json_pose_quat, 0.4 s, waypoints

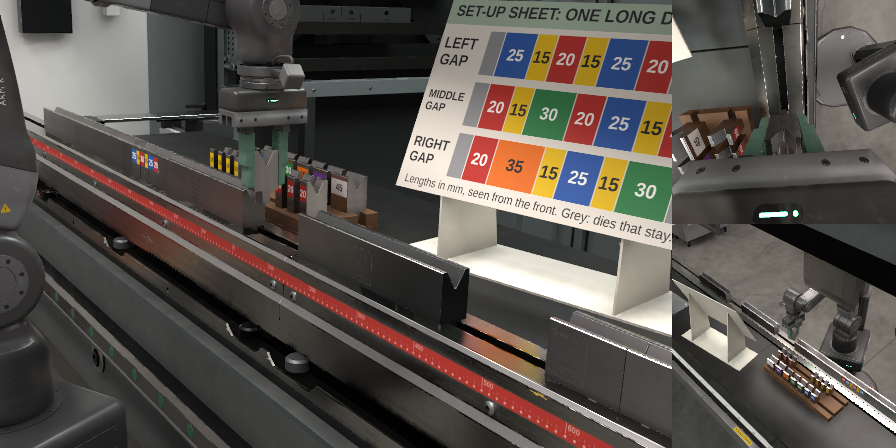R 352 -212 102, 0 0 -100, -90 44 0, 36. Base. Camera -598 -863 339, 84 47 -25, 50 -87 3
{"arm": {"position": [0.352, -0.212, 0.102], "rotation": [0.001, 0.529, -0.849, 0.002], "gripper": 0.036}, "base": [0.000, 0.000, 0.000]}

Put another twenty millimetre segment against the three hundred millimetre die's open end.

{"arm": {"position": [0.354, -0.206, 0.067], "rotation": [0.000, 0.529, -0.849, 0.002], "gripper": 0.000}}
